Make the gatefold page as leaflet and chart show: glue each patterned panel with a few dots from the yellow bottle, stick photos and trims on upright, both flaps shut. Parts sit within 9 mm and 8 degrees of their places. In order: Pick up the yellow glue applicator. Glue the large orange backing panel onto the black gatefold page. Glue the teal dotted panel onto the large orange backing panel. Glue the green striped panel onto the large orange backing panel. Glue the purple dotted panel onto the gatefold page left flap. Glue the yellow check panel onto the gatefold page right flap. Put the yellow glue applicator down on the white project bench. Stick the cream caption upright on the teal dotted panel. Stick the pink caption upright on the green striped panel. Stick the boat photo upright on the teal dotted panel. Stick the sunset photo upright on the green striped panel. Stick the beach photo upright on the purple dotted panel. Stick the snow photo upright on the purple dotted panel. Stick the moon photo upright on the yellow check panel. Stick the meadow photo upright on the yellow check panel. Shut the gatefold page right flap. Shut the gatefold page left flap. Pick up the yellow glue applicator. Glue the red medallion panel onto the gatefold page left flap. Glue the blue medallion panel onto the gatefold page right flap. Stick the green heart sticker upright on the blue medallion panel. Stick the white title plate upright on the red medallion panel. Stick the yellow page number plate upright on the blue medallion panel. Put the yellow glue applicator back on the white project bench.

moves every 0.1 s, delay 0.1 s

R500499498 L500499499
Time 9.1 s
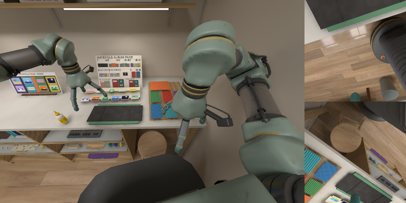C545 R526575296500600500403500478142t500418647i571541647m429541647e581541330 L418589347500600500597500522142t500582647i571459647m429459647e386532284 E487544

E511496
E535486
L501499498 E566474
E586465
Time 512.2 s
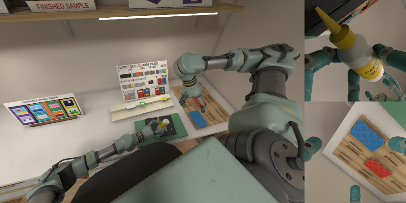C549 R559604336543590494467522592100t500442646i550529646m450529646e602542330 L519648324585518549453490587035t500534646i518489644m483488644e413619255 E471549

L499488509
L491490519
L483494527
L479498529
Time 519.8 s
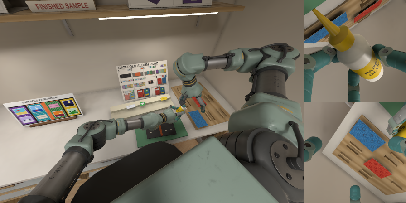C549 R558604336543590494467522592100t500442646i550529646m450529646e601542329 L548639347581534548452489587035t500534646i518489644m483487644e443592287 E471549

L500496498
hold
hold
R494496509497495503500t500492500i507504500m493504500 L491495497513505505500
R488495520494490507500t500487500i513508500m486508500 L482493495525510510500
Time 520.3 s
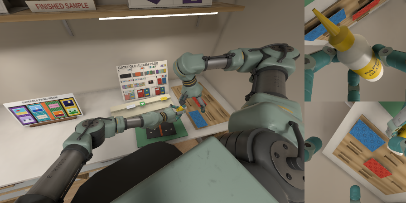C549 R558604336543590494466522591103t500440646i552530646m449529646e601542329 L548638347581533548454485587035t500534646i518489644m483487644e442592287 E471549

R484495530492485510500i512507500 L475491494533514513500
R484497534492483511500t500492500 L474490494534514513500
R486498536492482512500t500496500 L473489494535513513500
R489500536493482513500 L473489493536512514500
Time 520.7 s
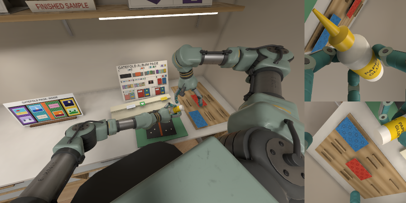C549 R552604349532594491445526580130t500427647i563537647m436536646e600545331 L539635345584527547474443578035t500534646i518489644m483487644e432595284 E471549

R492502536494482513500 L473489493536511514500
R495504537496482512500 L473488493536510514500
R498506537497482512500 L472488494536509513500
R501507536498481511500 L471487494536509513500
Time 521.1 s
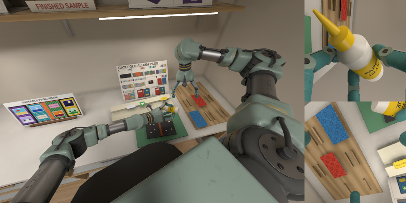C549 R550606363518598490426521563131t500427646i563537647m436537646e599549332 L529631343586521547497411546035t500534646i518489644m483487644e422600277 E471549

R505510536499481511500 L471488493536508514500
R509512535500481510500 L470488492537507514500
R514515534501482510500 L471488492537506514500
R518517532501482509500 L470488491536505514500
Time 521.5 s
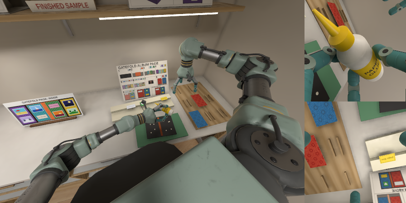C549 R553610377507599491411511544131t500427646i563537647m436537646e599555332 L518628341587515547516401501035t500534646i518489644m483487644e416611265 E471549

R522520531502482508500 L471488491536504515500
R526522529503481506500 L471488491536504515500
R530526526504482505500 L470489491537504516500
R534528523504482504500 L470488490537503516500
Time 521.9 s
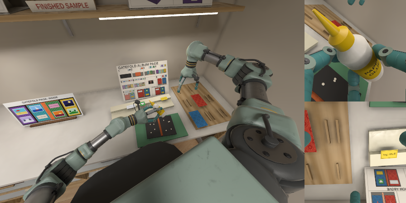C549 R563621389499600494402501520131t500427646i563537647m436537646e599560331 L506623338587510548536420452035t500534646i518489644m483487644e412618255 E471549

R539531520504482504500 L470489489537503516500
R543533516504482503500 L471489488536503516500
R548536512504482501500 L471489488536502517500
R551538507503482500500 L471489488536502517500
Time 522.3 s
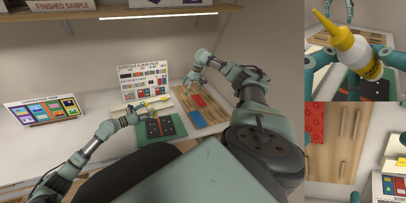C549 R577632395497600498400497501131t500427646i563537647m436537646e601566329 L496620335587507549546453424035t500534646i518489644m483487644e409623245 E471549

R552539502503483499500 L471490488536502518500
R548536498502485498500 L473491488533502517500
R533524497502490498500 L482494491523501512500
L492496494
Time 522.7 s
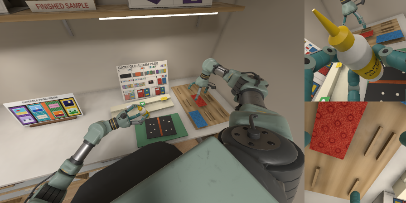C549 R594645396498600499402498482131t500427646i563537647m436537646e601571328 L487618332587505549549497413035t500534646i518489644m483487644e407625238 E471549

hold
hold
hold
hold
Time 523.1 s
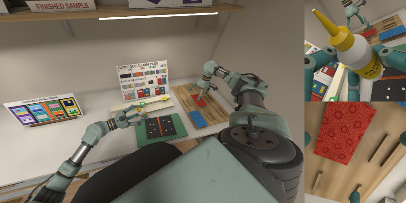C549 R595646396499600500402499481131t500427646i563537647m436537646e602571327 L486617331587505549549499413035t500534646i518489644m483487644e407625238 E471549

hold
R499497498
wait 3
R509507496500497499500 L490496494512500507500
R518514495500494499500 L480493489525501514500
R517513495 L473492485533501519500
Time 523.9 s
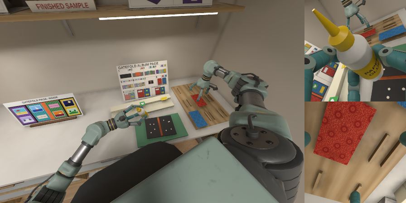C549 R597647396499600500402499479131t500427646i563537647m436537646e602572327 L485617330587505550549508413035t500534646i518489644m483487644e406625236 E471549

R508505496 L472491484535501520500
L473491483535501520500
R500498498 L473492483534502520500
L475492483534502520500
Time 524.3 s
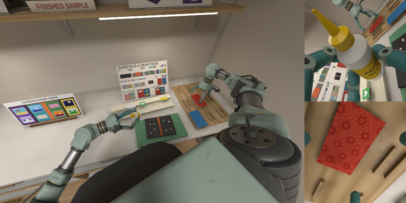C549 R600650395500600500403499476131t500427646i563537647m436537646e602573327 L473614324586505550538560430035t500534646i518489644m483487644e403626228 E471549

L476492483534502521500
L477493483534502522500
L477493482533502522500
L477493481533503522500
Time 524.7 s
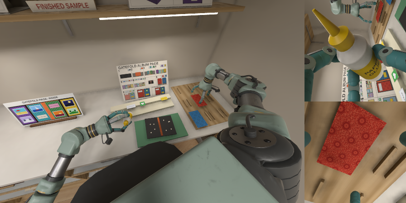C549 R600650396500600500403499476131t500427646i563537647m436537646e602573327 L465612319586507551515591462035t500534646i518489644m483487644e401626222 E471549

L478493481533503522500
L478493481533504523500
L479493480532504523500e497500487
L480494480532505523500e497499487
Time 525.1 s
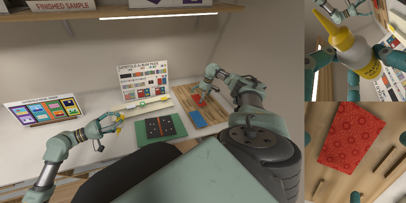C549 R600650396500600500403500476131t500427646i563537647m436537646e602573327 L457610312585511551486599502035t500534646i518489644m483487644e399626216 E471549

L481495480532505523500e498499487
L481494480532506524500e495497487
L482494479531506524500t500471487m507521491
L482495479531507524500
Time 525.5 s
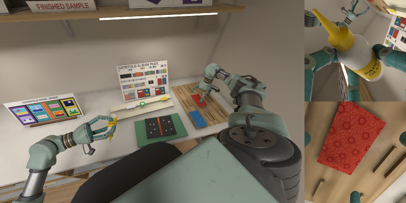C549 R600651396500600500403500476131t500427646i563537647m436537646e601573327 L450609305585517550459581541035t500534646i518489644m483487644e397625210 E471549

L483495479530507524500
L483495479530508524500
L484495479530509525500
L484496479530510525500e497498491
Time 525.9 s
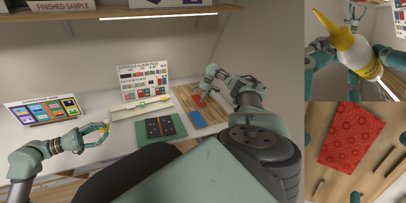C549 R600651396500600500403500476131t500427646i563537647m436537646e602573327 L444608299584523550446550568035t500534646i518489644m483487644e395624205 E471549

L485496479529510525500
L486496479528511525500
L487496479526511524500
L491497485518508516500
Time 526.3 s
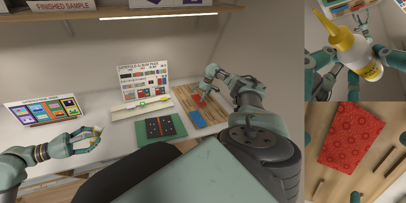C549 R600650396500600500403499476131t500427646i563537647m436537646e601573327 L438607291581532549449498586035t500534646i518489644m483487644e393622201 E471549

L495498492509504508500
hold
hold
hold
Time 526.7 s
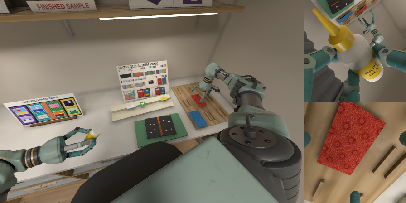C549 R600650396500600500403500476131t500427646i563537647m436537646e601573328 L437607289580534549453488587035t500534646i518489644m483487644e393622200 E471549

hold
hold
R498509499501499500500
R496520500501498499500
R495527501500497499500
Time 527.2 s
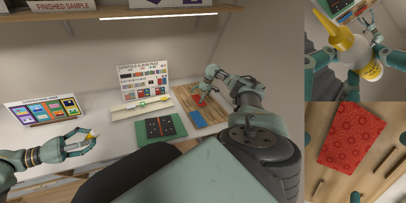C549 R600654396500600500403500475131t500427646i563537647m436537646e600575328 L437607289580534548452488587035t500534646i518489644m483487644e393622200 E471549

R496525501
R497519500
R498514499501499500500
R499511498
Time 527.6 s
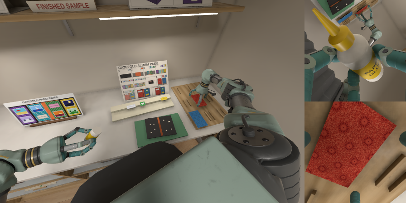C549 R599662397500600500404500473131t500427646i563537647m436537646e595580330 L437607289580534548452488587035t500534646i518489644m483487644e393622199 E471549

R500510498
R500506498
hold
hold
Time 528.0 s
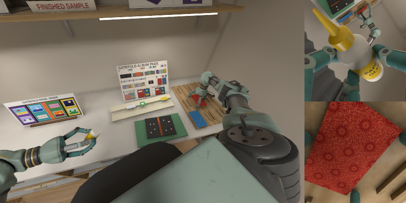C549 R599665397500600500404500472131t500427646i563537647m436537646e593582330 L437607289580534548452488587035t500534646i518489644m483487644e393622200 E471549

Rt500507500i496498500m504498500
Rt500513500i489494500m511494500
Rt500512500m511494500
Rt500500501i498499501m502499501
R499497498t500498501m499500501
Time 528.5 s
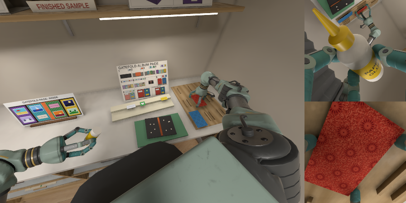C549 R599665397500600500404500472112t500436646i555533646m445533646e593582330 L437607289580534548452488587035t500534646i518489644m483487644e393622200 E471549

R499492498t500500501i500499501m500499501
R499485498t500502500
R500474499
R499466499t500502500i498498500m502499500
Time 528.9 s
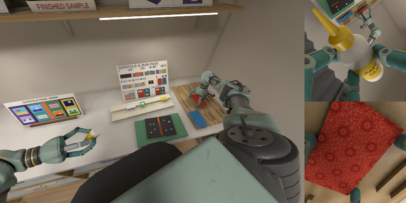C549 R599663397500600500404500472114t500435647i556533647m444533647e596579329 L437607289580534548452488587035t500534646i518489644m483487644e393622199 E471549

R500462498
R499465498
R500476498t500502500
Rt500503500
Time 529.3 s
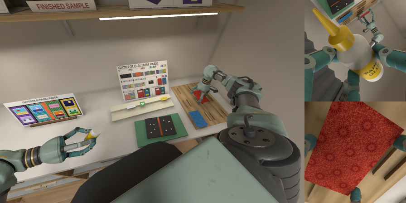C549 R599650397500600501404500472113t500435647i555532647m445533647e601573328 L437607289580534548452488587035t500534646i518489644m483487644e393622200 E471549

Rm501498500
hold
hold
R492489493
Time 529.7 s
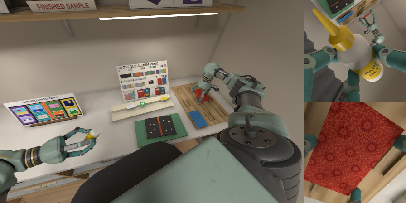C549 R599649397500600500404500472112t500435647i555532647m445532647e601573328 L437607289580534548452488587035t500534646i518489644m483487644e393622200 E471549

R482480487500501500500
R466478477
R453483469500502500500e517485489
R444489463
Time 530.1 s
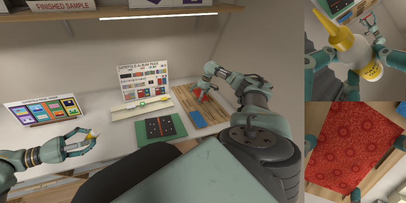C549 R591644392500600501404501473112t500435647i555532647m445532647e607569323 L437607289580534548452488587035t500534646i518489644m483487644e393622199 E471549

R441492461500502500500
R440495461
R440497461499502501500
R440498461499502501500
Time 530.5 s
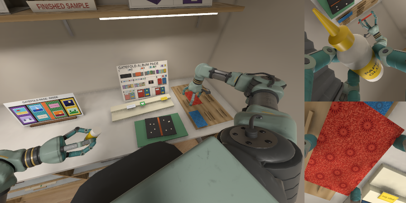C549 R570641379501600501403501475112t500435647i555532647m445532647e610567322 L437606289580534548452488587035t500534646i518489644m483487644e393622200 E471549

R440498460
R440498461500502500500
R440499461500502500500
R440500461500503500500
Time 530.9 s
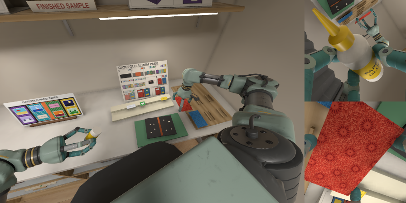C549 R548641364501600501403501478112t500435647i555532647m445532647e604570326 L437606289580534548452488587035t500534646i518489644m483487644e393622200 E471549

R441501461
R441501461499502500500
R441502461500502500500
R441503461500502500500
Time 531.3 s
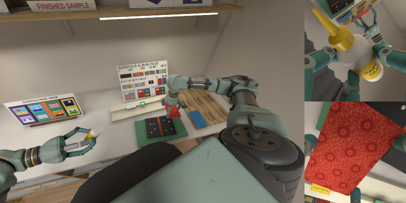C549 R526642351501600500402501480112t500435647i555532647m445532647e591576334 L437606289580534548452488587035t500534646i518489644m483487644e393622200 E471549

R442505461500502501500
R446507464
R452510468
R464514476499501500500
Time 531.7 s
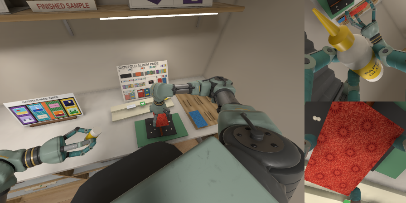C549 R506645337500600501402501482112t500435647i555532647m445532647e573582340 L438606289581534548452488587035t500534646i518489644m483487644e393622200 E471549

R478517484
R491513492500501500500
hold
hold
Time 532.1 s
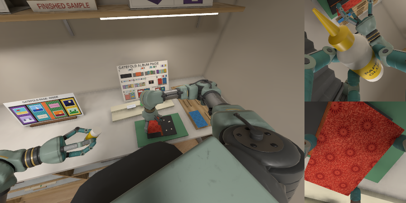C549 R498650332501600500401501483112t500435647i555532647m445532647e567586340 L438607289581534548452488587035t500534646i518489644m483487644e394622200 E471549

hold
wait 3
R501499500
hold
R502500500
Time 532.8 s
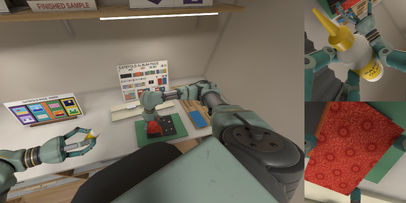C549 R498650332501600500401501483112t500435647i555532647m445532647e567586340 L438607289581534548452488587035t500534646i518489644m483487644e393622200 E471549

hold
hold
hold
R500510499
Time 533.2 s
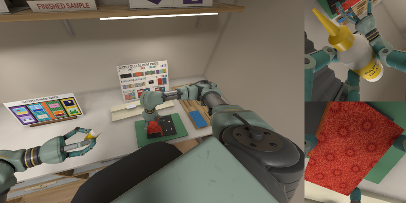C549 R498651332501600500401501483112t500435647i555532647m445532647e567586340 L438606289581534548452488587035t500534646i518489644m483487644e393622200 E471549

R500520499
R500524499
R500519500
R500515499
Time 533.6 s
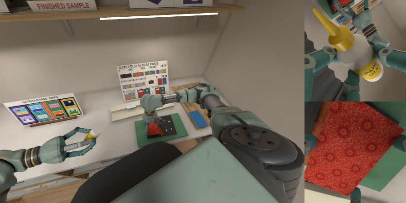C549 R498658332501600500401501483112t500435647i555532647m445532647e567591338 L438606289581534548452488587035t500534646i518489644m483487644e393622200 E471549

R501512499
R501507499
Rm501499500
Rt500501500i500499500m499500500
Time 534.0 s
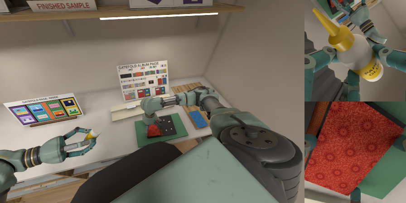C549 R498661332501600500401501483112t500435647i555532647m445532647e567593337 L438606289581534548452488587035t500534646i518489644m483487644e393622200 E471549

Rt500497500i503501500m496501500
Rt500495500i505503500m494502500
Ri506503499m495502499
Ri504502499
hold
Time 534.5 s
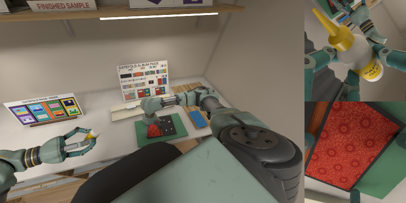C549 R498661332501600500401501483124t500430647i561535647m440535646e567593337 L438606289581534548452488587035t500534646i518489644m483487644e393622200 E471549

hold
hold
R500493499
R500486499
R501477499
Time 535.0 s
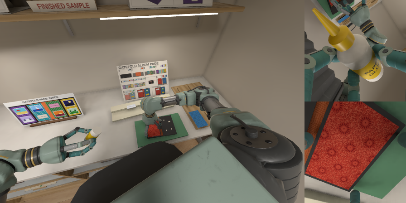C549 R498660332501600500401501483124t500430647i561535646m439535646e567592337 L438606289581534548452488587035t500534646i518489644m483487644e393622200 E471549

R501472499
R501468499
R500468499
R500477499
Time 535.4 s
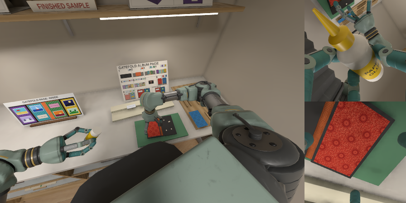C549 R498648332500600501401500483124t500430647i561535646m439535646e567585341 L438606289581534548452488587035t500534646i518489644m483487644e393622200 E471549

hold
R501497499
hold
hold
R510489502t500496499i503501500m497502500
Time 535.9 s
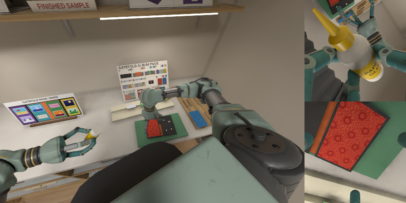C549 R498646332501600500401501483124t500430647i561535646m439535646e567583341 L438606289581534548452488587035t500534646i518489644m483487644e393622200 E471549

R522480504
R543478508500499500500t500497500i502501500
R559485510500498500500e559484483
R571492513500498500500e569486473
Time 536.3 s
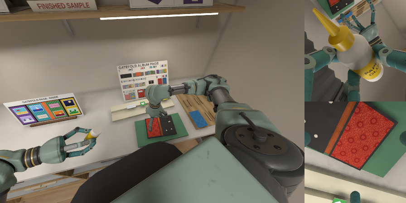C549 R511640335501600500402501482131t500426647i564536646m436537646e581577339 L438607289581534548452488587035t500534646i518489644m483487644e394622200 E471549

R574497514500498500500
R575500514500498500500
R574501514500498500500
R573502514500498500500
